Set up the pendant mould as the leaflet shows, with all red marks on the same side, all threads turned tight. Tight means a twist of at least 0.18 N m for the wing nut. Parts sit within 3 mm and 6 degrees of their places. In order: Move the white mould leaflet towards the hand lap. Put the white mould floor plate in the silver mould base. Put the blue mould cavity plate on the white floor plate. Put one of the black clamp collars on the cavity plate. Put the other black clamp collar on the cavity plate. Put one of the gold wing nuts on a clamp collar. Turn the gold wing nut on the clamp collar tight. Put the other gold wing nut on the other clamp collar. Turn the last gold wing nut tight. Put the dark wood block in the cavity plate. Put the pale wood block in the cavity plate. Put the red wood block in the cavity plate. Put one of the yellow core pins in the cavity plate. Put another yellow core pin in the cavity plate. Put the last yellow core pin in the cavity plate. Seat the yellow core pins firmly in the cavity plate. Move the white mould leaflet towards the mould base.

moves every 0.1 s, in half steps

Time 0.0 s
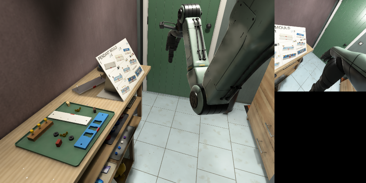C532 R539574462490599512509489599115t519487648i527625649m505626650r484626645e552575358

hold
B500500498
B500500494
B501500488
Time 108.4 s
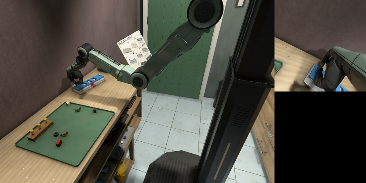C532 R397629482501600499415501552007t522537629i524572631m508553578r486551570e500598440

hold
hold
hold
R500500500
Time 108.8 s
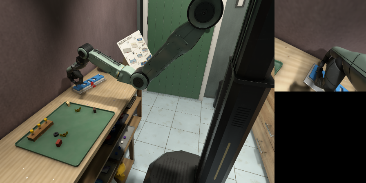C532 R397629482500600500415500553007t522537629i524572631m508553578r486551570e501598440

hold
hold
R501504502503500501500
R499508503
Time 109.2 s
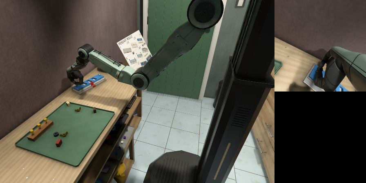C532 R397629483500600501415500553007t522537629i524572631m508553578r486551570e501599440

R500510500
R500508500
R500506500
R500506500
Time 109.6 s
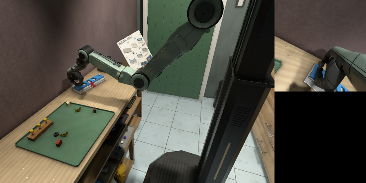C532 R397631483500600501415499553007t522537629i524572630m508553578r486551570e501599439

R500508500
R500508500
hold
hold
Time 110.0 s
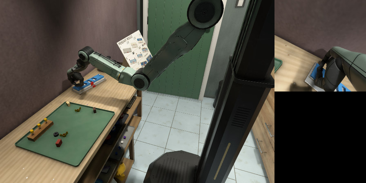C532 R397632483500600501415499553007t522537629i524572630m508553578r486551570e502599439

hold
R501506502
R500512500
R500514500
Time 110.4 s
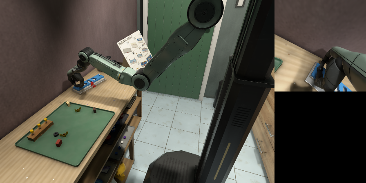C532 R397634483500600501415499553007t522537629i524572630m508553578r486551570e502600439

R500510500
R500506500
R500504500t501502499
Rt500501500i500499500
